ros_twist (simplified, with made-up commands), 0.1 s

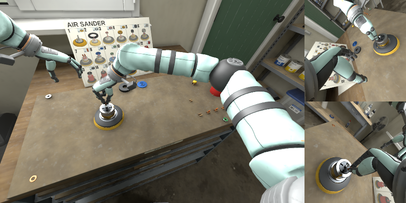R 551 -5 101, -4 5 -100, 17 99 5, 0, tips 13 32 104, 14 43 105, 5 38 53. L 649 101 166, 0 0 -100, -17 99 0, 62, tips 12 -2 105, 20 -76 105, 5 -77 106. Base. Head -21 36. Camera 196 -32 476, 60 -29 -74, -35 -93 8

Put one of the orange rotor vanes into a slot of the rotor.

right_twist: {linear: {x: 0.000, y: 0.000, z: 0.000}, angular: {x: 0.03, y: -0.04, z: -0.01}}
right_gripper: {position: 0.000}
right_thumb: {thumb_x: 0.000, thumb_y: 0.000, thumb_z: 0.000}
right_index: {index_x: 0.000, index_y: 0.000, index_z: 0.000}
right_middle: {middle_x: 0.000, middle_y: 0.000, middle_z: 0.000}
left_twist: {linear: {x: -0.001, y: -0.004, z: 0.000}, angular: {x: 0.00, y: 0.00, z: 0.00}}
left_gripper: {position: 0.062}
left_thumb: {thumb_x: 0.000, thumb_y: 0.000, thumb_z: 0.000}
left_index: {index_x: 0.000, index_y: 0.000, index_z: 0.000}
left_middle: {middle_x: 0.000, middle_y: 0.000, middle_z: 0.000}
cmd_vel: {linear: {x: 0.000, y: 0.000}, angular: {z: 0.00}}
head: {pan: 0.00, tilt: 0.00}
